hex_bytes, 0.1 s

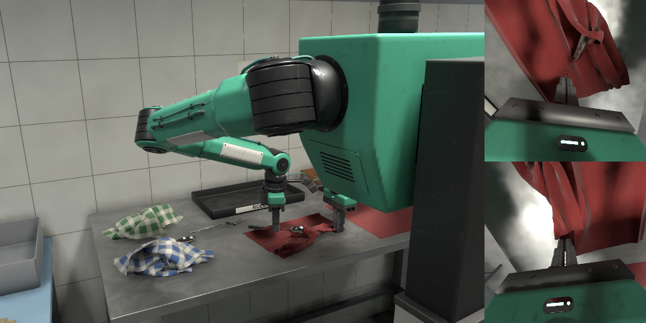R 289 553 1181, 0 100 0, -40 0 92, 4. L 90 532 1150, 1 100 1, -3 1 -100, 1. Base. Camera 567, -1 27 96, 100 3 0

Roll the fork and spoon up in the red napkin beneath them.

800800800800800800EFF80D8227FE802800835FFF800800800
